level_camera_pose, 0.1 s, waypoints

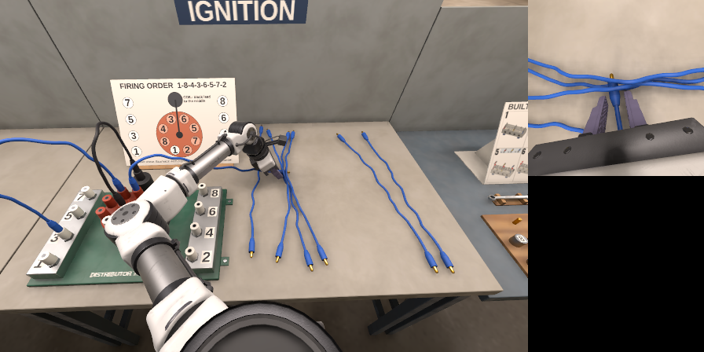R 46 607 585, 48 87 15, 29 0 -96, 28. Base. Head -2 47. Camera 634, 0 73 68, 100 0 0
R512652396548587515529500404028 B500500500 E500500

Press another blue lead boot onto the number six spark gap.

R516652398548587515529500404028 E496499
